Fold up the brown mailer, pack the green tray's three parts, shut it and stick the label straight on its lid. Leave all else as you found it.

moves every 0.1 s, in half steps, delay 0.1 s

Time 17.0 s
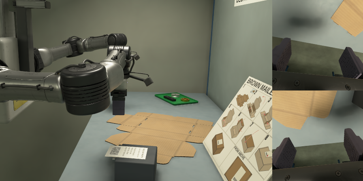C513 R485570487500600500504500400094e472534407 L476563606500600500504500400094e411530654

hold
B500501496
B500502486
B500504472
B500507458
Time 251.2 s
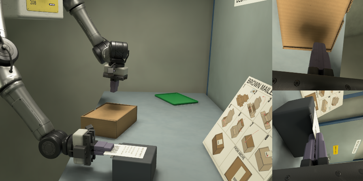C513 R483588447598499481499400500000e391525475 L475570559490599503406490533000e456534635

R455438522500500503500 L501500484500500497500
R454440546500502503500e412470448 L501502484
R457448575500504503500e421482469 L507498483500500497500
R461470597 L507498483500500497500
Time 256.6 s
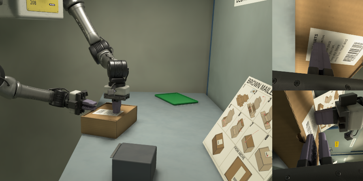C513 R455584548594509466508400497008e363546508 L479587539500600500406500533000e454532616

R438462481 L456498518
R438452464 L469510510
R446446455 L489516502
R456444447e458468434 L503518500
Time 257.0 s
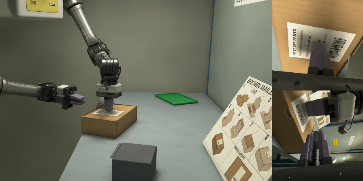C513 R442577543594509467509400497008e352544502 L471587542500600500406500533000e451535621

R463442445 L503516500
R464444443
R466448447 L496504499
R479464463 L485492504
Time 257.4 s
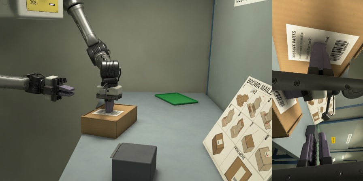C513 R434565532594509467509400497008e343536488 L472589542500600500406500533000e451535621

L469480510
L457482516
L456496518
L469510510
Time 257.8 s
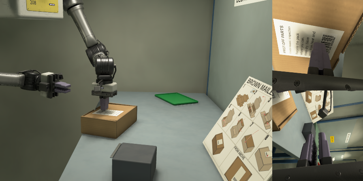C513 R432562529594509467508400497008e340533484 L465586544500600500406500533000e449537624

R498500499 L488518504
L500518500
L503514500
L500510500
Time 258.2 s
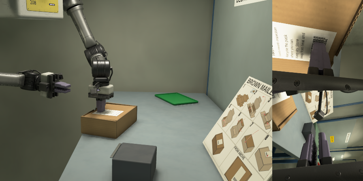C513 R432562529594509466508400497008e340533484 L463589545500600500406500533000e447538625

hold
hold
R501500498500500500540 L500464507500500500540
R500500500500500500540 L499424519500500500540
R500500500500500500540 L500408542500500500540
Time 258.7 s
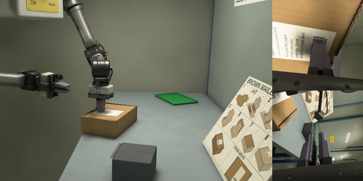C513 R432562529594509466508400497008e340533484 L463587546500600500406500533000e447538626

R500500500500500500540 L500420566500500500540
R500500500500500500540 L497434585502500501540
R499500502500500500533 L498442594502500501540
L497444595502500501535e521484588
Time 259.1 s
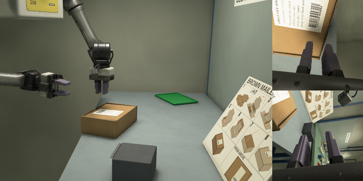C513 R432562529594509467508400497036e340533484 L462570558500600500406500533025e450538637

L499446589e540468589
L499466558e535470558
L501486523
R500500497
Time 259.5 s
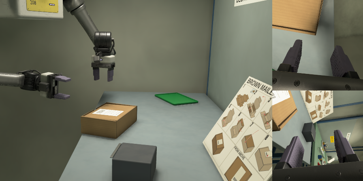C513 R432562530594509467508400497060e340533484 L462560574500600500406500533060e456533653

hold
hold
hold
hold
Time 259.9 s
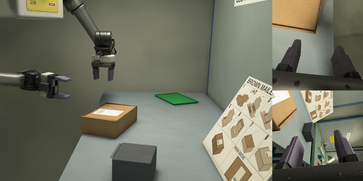C513 R432562529594509467508400497060e340533484 L462560575500600500406500533060e456533654

hold
hold
hold
hold
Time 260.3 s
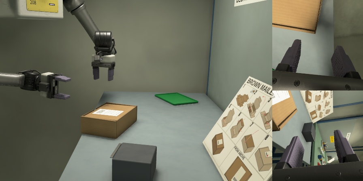C513 R432562529594509467508400497060e340533484 L462560575500600500406500533060e456533654

hold
hold
hold
hold
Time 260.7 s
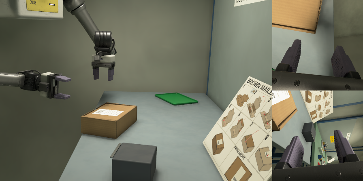C513 R432562529594509467508400497060e340533484 L462560575500600500406500533060e456533654

done
